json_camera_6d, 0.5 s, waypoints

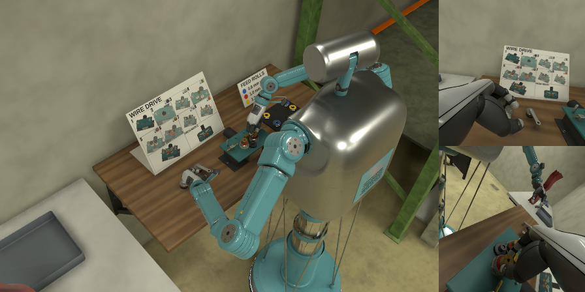R 155 -61 1893, 1 68 74, -64 57 -51, 9, tips 16 29 124, 15 64 125, 6 44 71. L -75 114 1674, 35 -3 94, 89 34 -32, 22, tips 15 -29 125, 24 -66 126, 6 -65 126. Base. Camera 1461, 0 -68 -73
{"right": {"position": [0.155, -0.061, 1.893], "rotation": [0.765, 0.472, -0.439, -0.644, 0.567, -0.513], "gripper": 0.009, "thumb": [0.016, 0.029, 0.124], "index": [0.015, 0.064, 0.125], "middle": [0.006, 0.044, 0.071]}, "left": {"position": [-0.075, 0.114, 1.674], "rotation": [0.307, -0.941, -0.141, 0.887, 0.337, -0.316], "gripper": 0.022, "thumb": [0.015, -0.029, 0.125], "index": [0.024, -0.066, 0.126], "middle": [0.006, -0.065, 0.126]}, "base": [0.000, 0.000, 0.000]}

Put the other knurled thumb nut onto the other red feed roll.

{"right": {"position": [0.154, -0.060, 1.893], "rotation": [0.034, 0.730, -0.683, -0.999, 0.027, -0.021], "gripper": 0.000, "thumb": [0.016, 0.041, 0.121], "index": [0.017, 0.050, 0.122], "middle": [0.006, 0.044, 0.065]}, "left": {"position": [-0.076, 0.114, 1.674], "rotation": [0.306, -0.941, -0.142, 0.887, 0.336, -0.316], "gripper": 0.022, "thumb": [0.015, -0.029, 0.124], "index": [0.024, -0.066, 0.126], "middle": [0.006, -0.065, 0.126]}, "base": [0.000, 0.000, 0.000]}
